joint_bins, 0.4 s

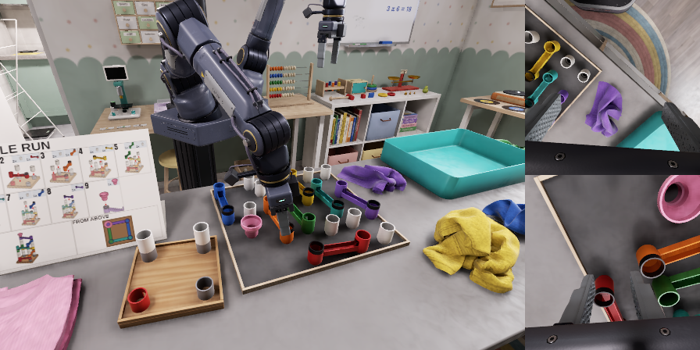R joints 27 55 3 62 -14 51 -60, 571 -419 897, 14 13 -98, -65 76 1, 38. L joints -27 25 -4 85 -17 80 28, 431 99 1178, 0 0 -100, 0 100 0, 110. Torso joints 590. Base. Camera 794 -842 1298, -48 72 -50, 83 56 1

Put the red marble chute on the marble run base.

111 173 141 54 128 160 110 88 128 128 128 128 128 128 128 255 128 128 128 128
